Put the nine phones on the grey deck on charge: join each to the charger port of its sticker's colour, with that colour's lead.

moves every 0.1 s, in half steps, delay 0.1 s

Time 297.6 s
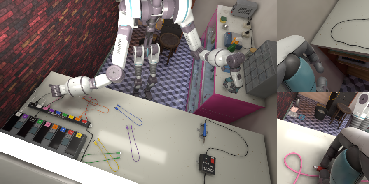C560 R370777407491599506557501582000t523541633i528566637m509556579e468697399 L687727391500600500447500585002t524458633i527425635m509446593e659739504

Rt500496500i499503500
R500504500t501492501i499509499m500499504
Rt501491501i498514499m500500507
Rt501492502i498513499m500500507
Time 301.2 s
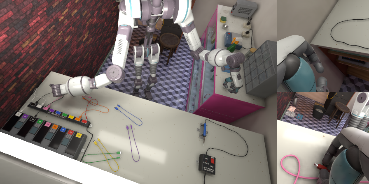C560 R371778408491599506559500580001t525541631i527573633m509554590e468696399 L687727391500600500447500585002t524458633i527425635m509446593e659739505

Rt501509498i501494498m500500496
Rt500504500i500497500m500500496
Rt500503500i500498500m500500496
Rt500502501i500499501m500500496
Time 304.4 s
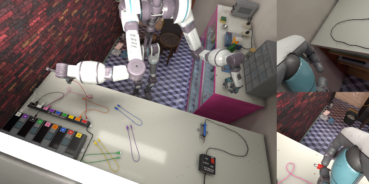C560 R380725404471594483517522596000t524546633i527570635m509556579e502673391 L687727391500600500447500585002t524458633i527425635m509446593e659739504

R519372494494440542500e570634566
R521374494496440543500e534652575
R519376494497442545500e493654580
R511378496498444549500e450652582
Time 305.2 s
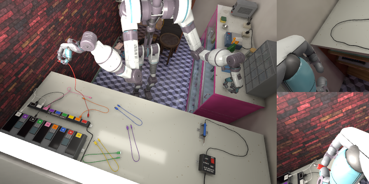C560 R383669402446565447432504573000t524546633i527570635m509556579e498727419 L687727391500600500447500585002t524458633i527425635m509446593e659739504

R451392517521466533500e381486493
R443408519521474527500e402468480
R441430520518482519500e420466478
R444446521515488514500
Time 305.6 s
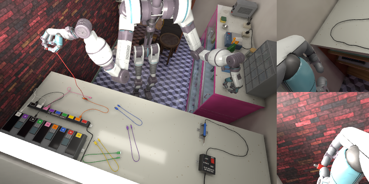C560 R372647405445562444419477555000t524546633i527570635m509556579e473726419 L687727391500600500447500585002t524458633i527425635m509446593e659739505

R453464517510492512500
R466476512507494508500
R481488508t502510495i502490494
R495496504501500502500t502509496i502491495
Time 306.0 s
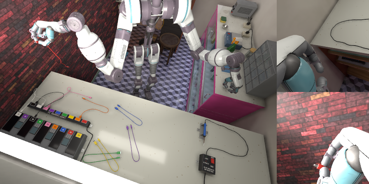C560 R363640408444562446418468548000t524546633i527570635m509556579e460721417 L687727391500600500447500585002t524458633i527425635m509446593e659739505

hold
hold
hold
R500522494
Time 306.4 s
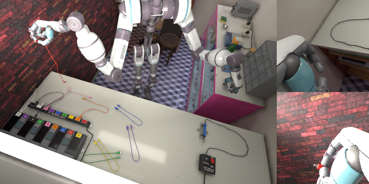C560 R363640409443562446419468548000t524546633i528570635m509556579e459721417 L687727391500600500447500585002t524458633i527425635m509446593e659739504

R505548488
R509578481498498499500e553560542
R511596476497498497500e565570555
R515612466500498494500e574564557
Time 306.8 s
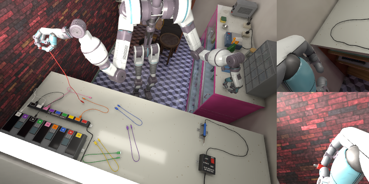C560 R364653405444562445418469548000t524546633i528570635m509556579e466728422 L687727391500600500447500585002t524458633i527425635m509446593e659739505

R516616457503498489500e566554553
R521616445509498481500e515556569
R524610436513498475500e455556587
R525606432513498475500e455538566
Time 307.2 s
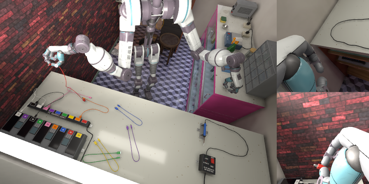C560 R370681394453571448414477545000t524546633i528570635m509556579e473745441 L687727391500600500447500585002t524458633i527425635m509446593e659739504

R526602427513498475500t502511495i502489494e499516523
R532598421515496474500e529500491
R536594418516496476500e536490481
R536598418516498478500i501488494e534490481
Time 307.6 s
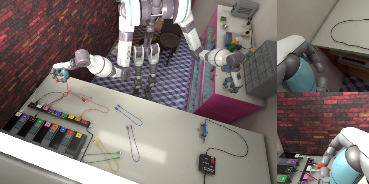C560 R376700380466582454410487542000t524546633i528570636m509556579e475747443 L687727391500600500447500585002t524458633i527425635m509446593e659739504

R532598419517500480500e530490480
R530598420517500480500e524488476
R530598420518498482500
R532598419518498482500
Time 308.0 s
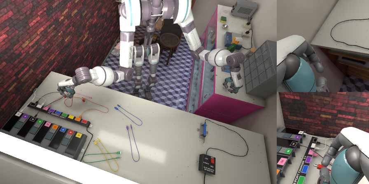C560 R384722363479591465409495541000t524546633i527570636m509556579e481744439 L687727391500600500447500585002t524458633i527425635m509446593e659739504

R534596419518500484500
R531596417521500485500
R527596417521498485500
R518586421515500489500
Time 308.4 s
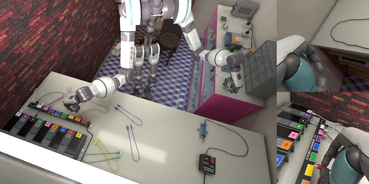C560 R391744346490597480409499540000t524546633i527570636m509556579e484739432 L687727391500600500447500585002t524458633i527425635m509446593e659739504

R509576428512500492500
R500560437
R494544447
R492530461
